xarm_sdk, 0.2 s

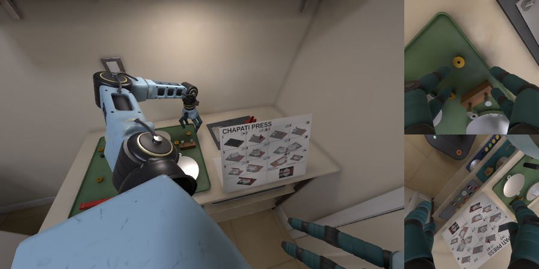R 264 -25 1157, 0 39 -92, -48 81 34, 112, tips 19 -66 131, 19 66 131, -19 66 131, -19 -66 131. L 325 597 914, 0 -1 -100, 56 -83 1, 56, tips 19 34 131, 19 -38 131, -19 -39 131, -19 38 131. Base. Head 60 46. Camera 93 72 1438, 35 60 -72, 87 -50 0
right.set_servo_cartesian([263.5, -25.2, 1156.8, 159.7, 11.0, -153.5])
right.set_gripper_position(850)
right.move_thumb(18.6, -66.0, 131.1)
right.move_index(18.6, 65.8, 131.2)
right.move_middle(-18.6, 65.8, 131.2)
right.move_ring(-18.6, -65.9, 131.1)
left.set_servo_cartesian([324.5, 596.5, 914.0, 179.6, 0.0, 34.1])
left.set_gripper_position(423)
left.move_thumb(18.6, 34.0, 131.1)
left.move_index(18.6, -37.9, 131.3)
left.move_middle(-18.6, -39.3, 131.5)
left.move_ring(-18.6, 38.4, 131.4)
base.move(0.0, 0.0, 0.0)
head.move(60.0, 45.7)

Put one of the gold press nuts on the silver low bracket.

right.set_servo_cartesian([263.4, -25.2, 1156.8, 159.8, 11.0, -153.4])
right.move_thumb(18.6, -65.8, 131.2)
right.move_index(18.6, 65.7, 131.2)
right.move_middle(-18.6, 65.7, 131.2)
right.move_ring(-18.6, -65.7, 131.2)
left.set_servo_cartesian([294.2, 625.9, 915.0, 180.0, 0.3, 23.1])
left.set_gripper_position(348)
left.move_thumb(18.6, 29.0, 131.1)
left.move_index(18.6, -32.9, 131.3)
left.move_middle(-18.6, -29.3, 131.5)
left.move_ring(-18.6, 32.5, 131.4)
base.move(-0.1, 0.0, 0.0)
